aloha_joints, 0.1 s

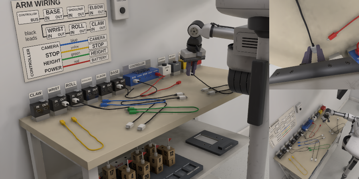R joints 87 96 -79 109 89 -88 45, 685 -268 44, 22 -10 -97, 39 92 0, 17. Torso joints 437. Base. Camera -255 920 460, 72 -63 -31, -67 -74 -6
[1.515, 1.681, -1.380, 1.896, 1.561, -1.543, 0.791, 0.15, 0.437, 0.000, 0.000, 0.000]

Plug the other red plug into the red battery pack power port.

[1.581, 1.712, -1.358, 1.906, 1.573, -1.582, 0.944, 0.00, 0.437, 0.000, 0.000, 0.000]
